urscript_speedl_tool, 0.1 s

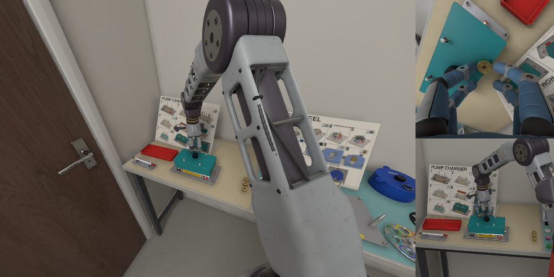R -69 437 589, 0 100 0, -24 0 97, 28, tips 19 -21 147, 18 22 147, -18 22 146, -18 -23 146. Base. Head -18 33. Camera 541, 0 54 84, 100 0 0

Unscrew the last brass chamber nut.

speedl(in_tool([0.000, 0.005, 0.010, 0.00, 0.00, 0.00]), a=5)
rq_move(216)
set_thumb([0.000, 0.021, 0.000])
set_index([0.000, -0.018, 0.000])
set_middle([0.000, -0.012, 0.000])
set_ring([0.000, 0.011, 0.000])
set_base([0.000, 0.000, 0.00])
set_head([0.00, 0.00])
